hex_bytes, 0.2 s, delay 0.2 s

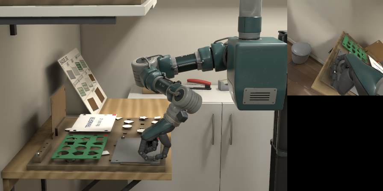R 27 545 1433, 0 100 0, -100 0 4, 1, tips 17 35 105, 24 55 108, 7 45 63, -10 43 56, -22 42 51. Base. Camera 571, 0 23 97, 100 1 0

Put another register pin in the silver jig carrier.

8057FF802800800800FFF800800800800800800800800800800800800800800800800800800
